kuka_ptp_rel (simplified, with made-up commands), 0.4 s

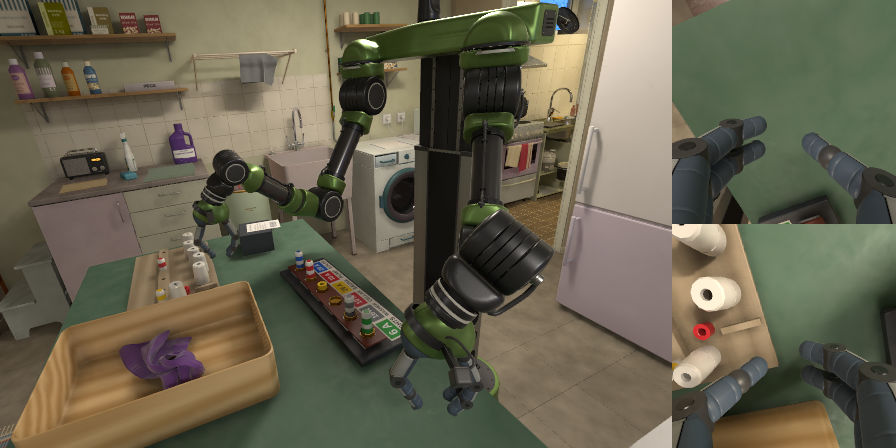R joints -6 29 100 -18 -93 -159, 647 -199 123, -2 -1 -100, -92 38 1, 27, tips 0 -23 145, 12 21 146, -12 21 146. L joints 33 34 90 39 -104 125, 599 471 113, 0 0 -100, 77 -63 0, 30, tips 0 24 145, 12 -23 147, -12 -23 147. Torso joints 593. Base. Camera 902 685 529, -55 -74 -38, -78 62 -7

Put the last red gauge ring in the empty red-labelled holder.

R: PTP_REL {A1 4.16, A2 8.83, A3 -18.60, A4 1.33, A5 10.29, A6 1.13}
L: PTP_REL {A1 0.03, A2 -0.03, A3 0.09, A4 0.03, A5 -0.04, A6 0.01}
